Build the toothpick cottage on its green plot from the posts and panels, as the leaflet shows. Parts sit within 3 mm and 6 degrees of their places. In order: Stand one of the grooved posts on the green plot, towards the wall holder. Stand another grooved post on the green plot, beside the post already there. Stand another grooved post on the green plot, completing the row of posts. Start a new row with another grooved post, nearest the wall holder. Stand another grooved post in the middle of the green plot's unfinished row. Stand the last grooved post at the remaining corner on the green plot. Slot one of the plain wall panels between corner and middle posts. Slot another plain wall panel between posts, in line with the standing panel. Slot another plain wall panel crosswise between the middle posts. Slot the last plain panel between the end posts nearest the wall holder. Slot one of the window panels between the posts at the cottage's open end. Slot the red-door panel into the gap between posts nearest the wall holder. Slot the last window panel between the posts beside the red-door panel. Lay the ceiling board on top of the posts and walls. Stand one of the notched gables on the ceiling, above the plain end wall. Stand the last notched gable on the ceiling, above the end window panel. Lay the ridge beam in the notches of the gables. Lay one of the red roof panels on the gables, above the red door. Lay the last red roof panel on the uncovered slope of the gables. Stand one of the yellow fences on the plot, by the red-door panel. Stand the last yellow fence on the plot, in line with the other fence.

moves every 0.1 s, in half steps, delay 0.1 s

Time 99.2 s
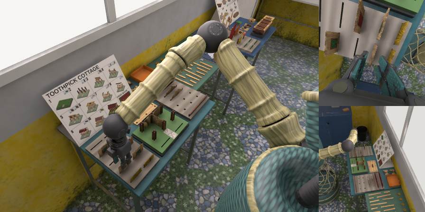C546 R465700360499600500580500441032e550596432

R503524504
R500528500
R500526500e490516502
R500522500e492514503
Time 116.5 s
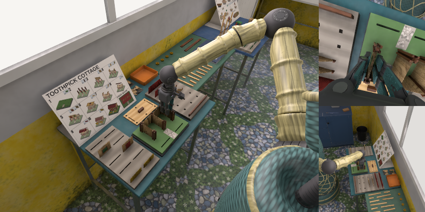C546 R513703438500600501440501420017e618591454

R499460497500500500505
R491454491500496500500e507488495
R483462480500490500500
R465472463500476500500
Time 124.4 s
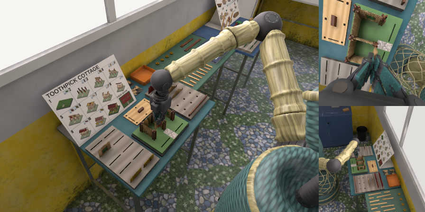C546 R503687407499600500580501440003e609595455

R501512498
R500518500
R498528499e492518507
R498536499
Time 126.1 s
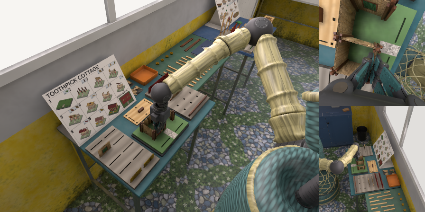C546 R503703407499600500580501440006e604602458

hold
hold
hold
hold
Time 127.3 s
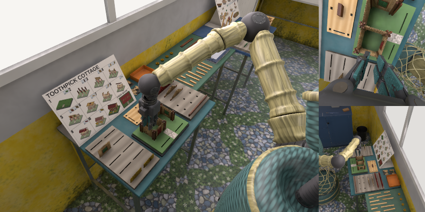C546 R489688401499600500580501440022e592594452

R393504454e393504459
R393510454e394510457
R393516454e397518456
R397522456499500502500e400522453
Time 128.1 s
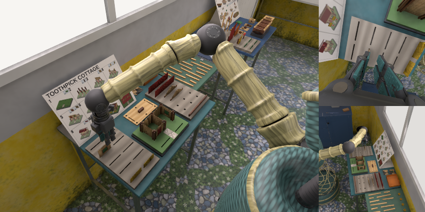C546 R444694382500600500580500440022e547601433

R487526496
R496514500
R500508500
R502504501
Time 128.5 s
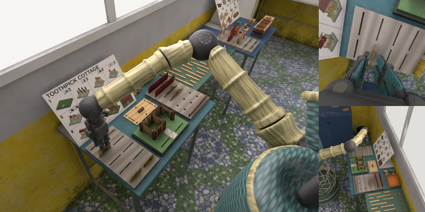C546 R439699380499600500580501440022e542604431

R502502501
hold
hold
R500506500
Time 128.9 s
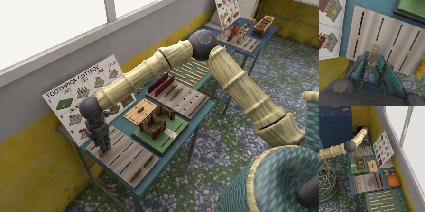C546 R440700380499600500580501440022e543604431

R500514500
R500524500
R500528500
R501526498e494518504
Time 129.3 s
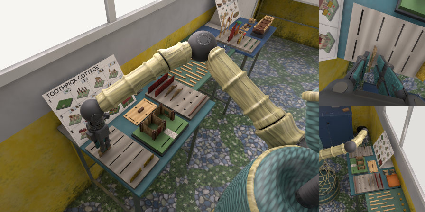C546 R440704380499600500580501440022e542605431

R501522498
R500516500
R500508500
hold
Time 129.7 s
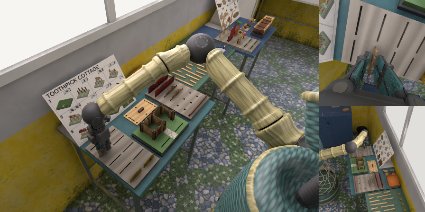C546 R440708380499600500580501440022e541608431

hold
R500500500500500500478
hold
hold
hold
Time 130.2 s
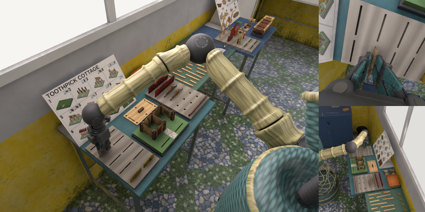C546 R440709380499600500580501440006e541609431

hold
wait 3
R500486500
R504468502
R518450509
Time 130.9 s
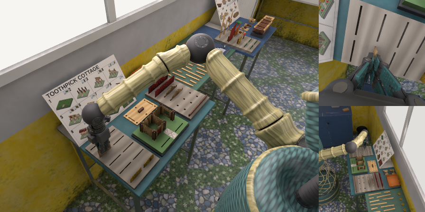C546 R440708380499600500580501440003e541608431

R537440520e545470522
R557436533e566468534
R575442543e581464540
R584448548e589468541
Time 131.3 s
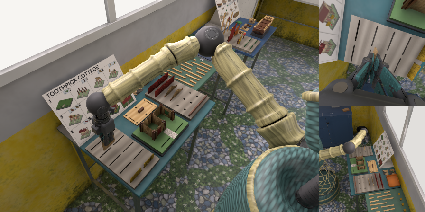C546 R447695385498600500580502440003e551601435

R587454549e593474541
R591462551499498497500e597480539
R591464551e600482536
R593468550e601488534
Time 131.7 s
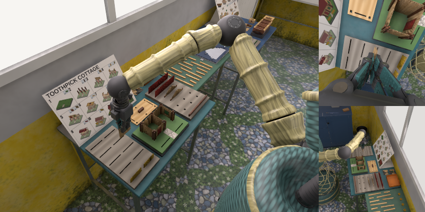C546 R466685396498600500581502441003e572594445

R593472552e604494533
R594476553e606500530
R596480554e607506528
R596484554e608510524
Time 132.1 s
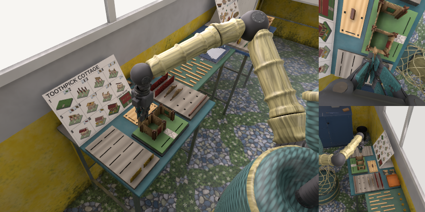C546 R487679407498600500581501441003e596593452

R594492553e610516521
R587504549e599524517
R576514544e584528515
R552524530e555524511
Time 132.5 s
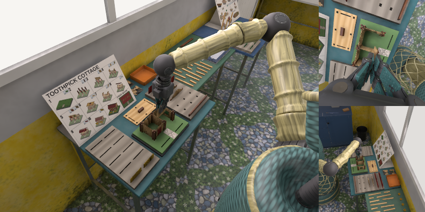C546 R508677419498600500581501441003e620597457

R528530516e525518508
R509524504e505512504
R502514501
R500506500
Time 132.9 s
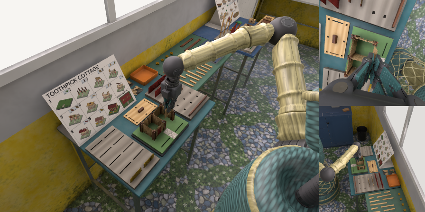C546 R515682423499600500581501441003e628601459

R500504500
hold
hold
hold
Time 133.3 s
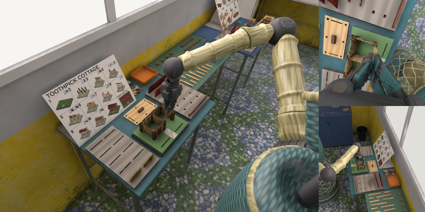C546 R515684423499600500581501441003e628602459

R499506497503500499500
R500512496
R502514496
R501514498
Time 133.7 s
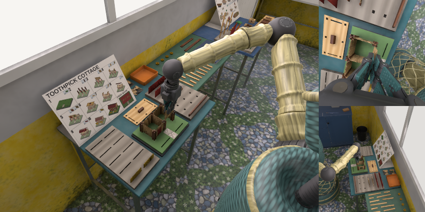C546 R515685423500600501581501441003e627601459

R500512500
R498510499
R501512498
R501518498
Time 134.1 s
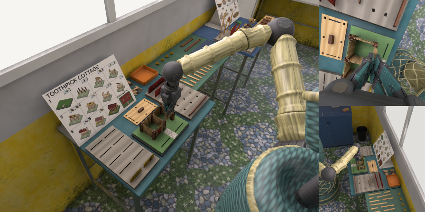C546 R515688423499600501581501441003e626602459

R500528500
R498536499e489516508
R498540499e487522509
R500540500
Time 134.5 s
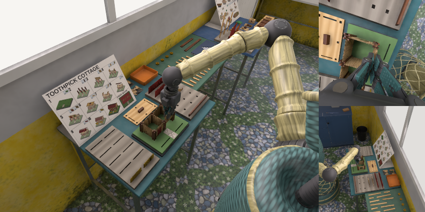C546 R515695423500600501581501441003e625604460

R500534500
R500524500
R500518500
R501514498
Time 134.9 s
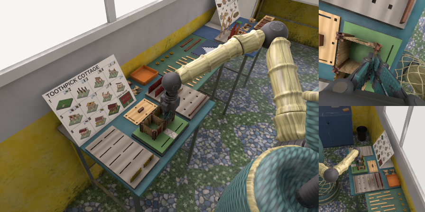C546 R515702423500600501581501441003e623607462

hold
R500508500
hold
hold
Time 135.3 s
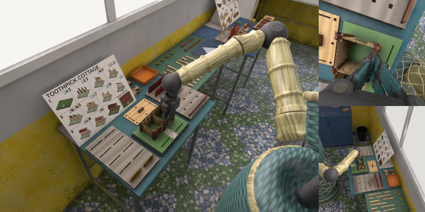C546 R515702423499600501581501441003e623607462

R500508500501500498511
hold
hold
hold
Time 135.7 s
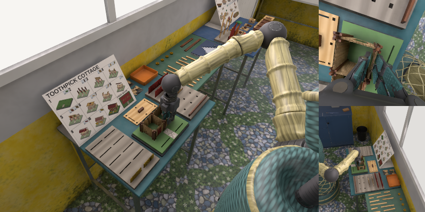C546 R515704423500600501581501441017e622607462

R499498497
hold
hold
hold
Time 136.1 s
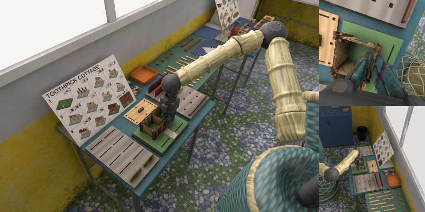C546 R515703423500600501581501441017e622607462

R500478500
R497456501500500500512e515488496
R488452507e506490496
R471458519
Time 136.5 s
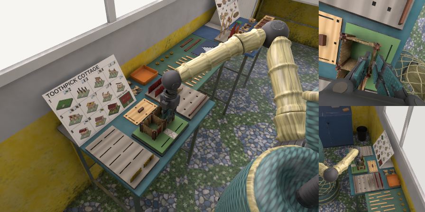C546 R515697423500600501581501441023e623606461

R445470540
R422482555e447498499
R412498561499500502500e435510501
R410512565499500502500e430516501
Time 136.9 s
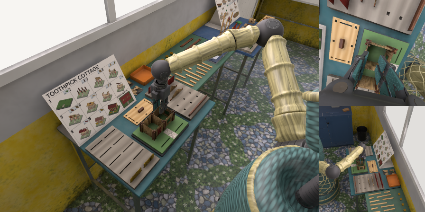C546 R501692433500600501581501441029e616604460

R411526563e427520500
R415540559e427526500
R431556549501500503500e437534502
R448566537e450536502
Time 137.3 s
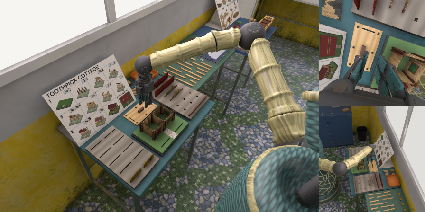C546 R483698447500600500581500441029e600608460

R472560522e467532504
R488546507
R497530501
R500516500
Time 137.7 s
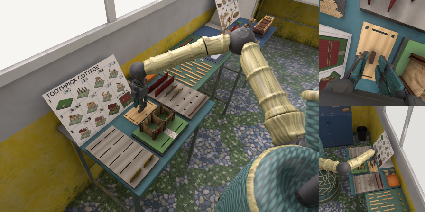C546 R477710451499600500581501441029e591615461

R500508500
R501504498
R501502498
hold
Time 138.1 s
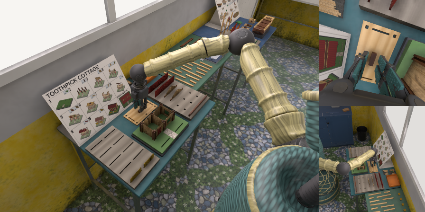C546 R477712451499600500581501441029e591616461

hold
R501506498
R501514498
R501520498
R500522500
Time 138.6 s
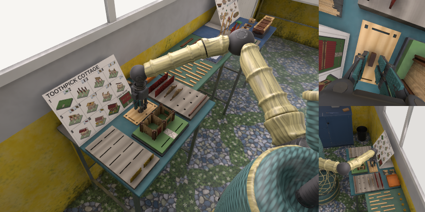C546 R477713451499600500581501441029e591617461

R500516500
R500510500
hold
hold
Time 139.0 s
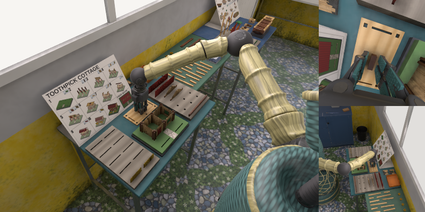C546 R477717451499600500581501441029e590618461

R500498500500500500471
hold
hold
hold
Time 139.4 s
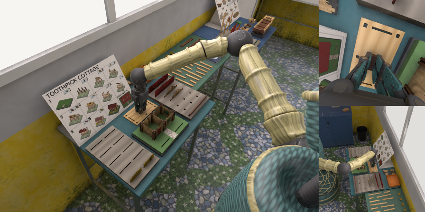C546 R477717451499600500581501441013e590618461

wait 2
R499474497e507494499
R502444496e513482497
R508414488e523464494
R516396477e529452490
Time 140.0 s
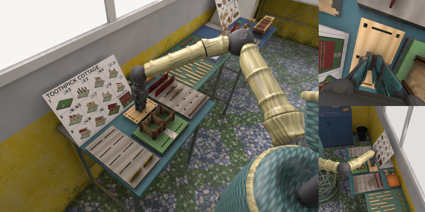C546 R477712451499600500581501441014e592616461

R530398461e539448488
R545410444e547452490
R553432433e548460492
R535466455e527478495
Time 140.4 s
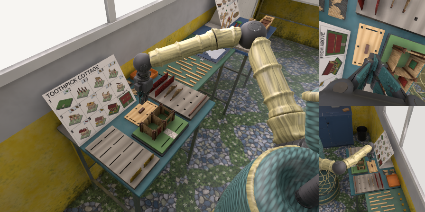C546 R484690443498600501581502441000e601605459

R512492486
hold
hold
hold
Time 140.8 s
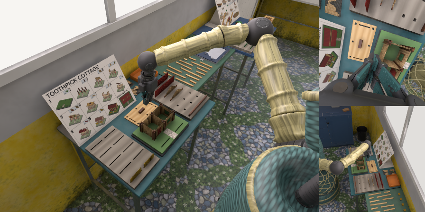C546 R488686437499600501581501441000e604602458

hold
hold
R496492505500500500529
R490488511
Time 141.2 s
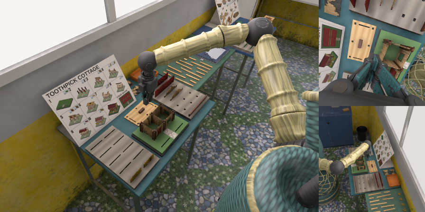C546 R488686437499600500581501441000e604602458

R480508522500498500500
R473538532
R468564538500496500500e466538510
R468576538e463544511
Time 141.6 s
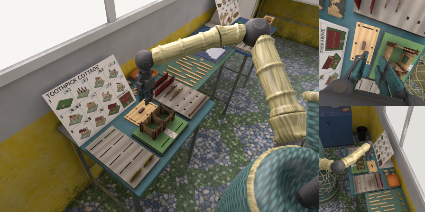C546 R484688442499600500581501442029e601604459

R474578530e467540508
R480572522502498501500e472534506
R488556512e481528506
R493540505
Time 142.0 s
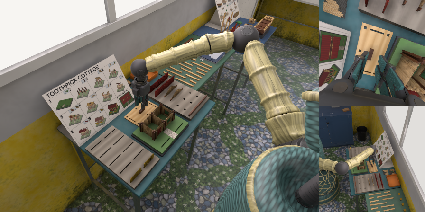C546 R479705449500600500582500443029e593613461

R499524502
R501514498
R501506498
R500504500
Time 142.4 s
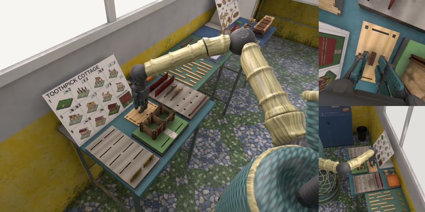C546 R478711450499600500583501444029e592616461

hold
hold
hold
R499506497
R499512497
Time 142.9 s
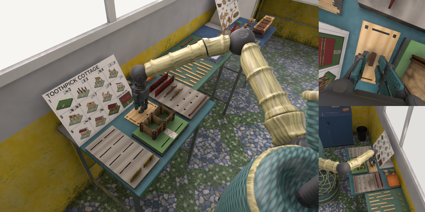C546 R478712450499600500583501444029e592616461

R500520500
R500522500
R500516500
R500508500
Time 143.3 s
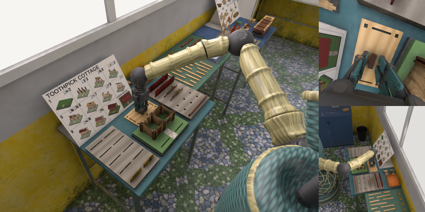C546 R478716449499600500583501444029e591617461

R501504498
hold
hold
R500498500500500500471
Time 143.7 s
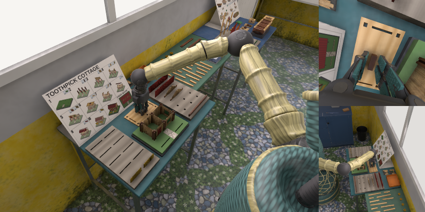C546 R478717449499600500583501444029e590618461

hold
hold
hold
hold
hold
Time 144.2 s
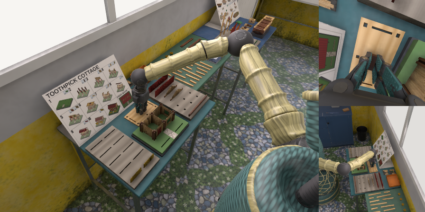C546 R478717449499600500583501444013e590618461

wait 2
R500474500e509494500
R501446498e513482497
R504414493e519466494
R510396485e525454490
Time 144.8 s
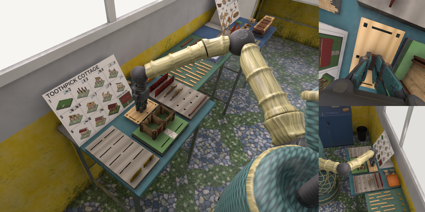C546 R478712450499600500583501444013e592616461

R525396468e535450488
R541406449498502499500e544452488
R556428432498504499500e549458491
R564452420e550466493
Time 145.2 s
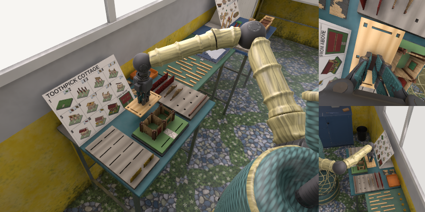C546 R484690443498600500582502443013e600605459

R567480417499504497500e545478495
R562504423e537488498
R545520444e521498502
R526526466e507504504
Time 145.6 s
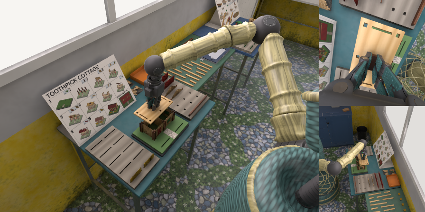C546 R498684426499600501581502441013e611600458

R512524484
R503516495
R501508498
hold
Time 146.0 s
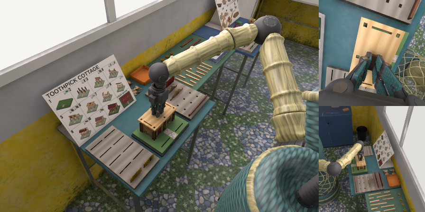C546 R501689421499600500581500441013e611601458

hold
hold
R498500499
hold
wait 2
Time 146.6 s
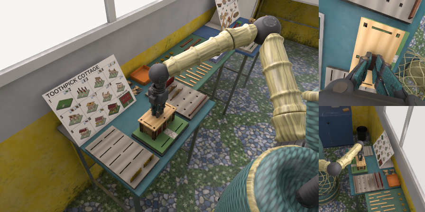C546 R501690421499600500581500441013e611601458

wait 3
R500504500
R501510498
R499512497
R498512499
R500510500500502500500
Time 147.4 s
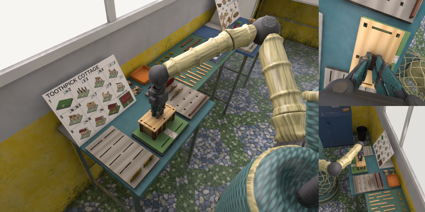C546 R501692421499600500581500441013e611601459

R501508498
R501506498
R498504499
R498502499
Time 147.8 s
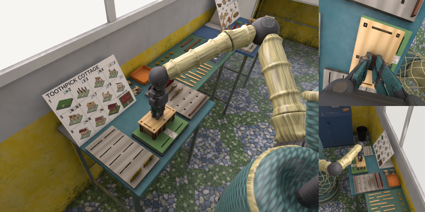C546 R501694421499600500580500440013e610602459

hold
hold
R500502500500500500512
hold
